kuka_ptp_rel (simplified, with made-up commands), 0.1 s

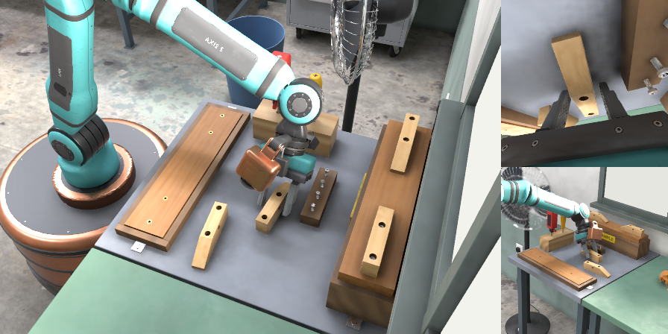R joints -6 14 101 -34 70 105, 775 -47 22, 4 -52 -85, 100 7 0, 48. Camera 1087 -575 800, -39 56 -73, 84 54 -3

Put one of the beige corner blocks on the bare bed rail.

GRIP(7.7)
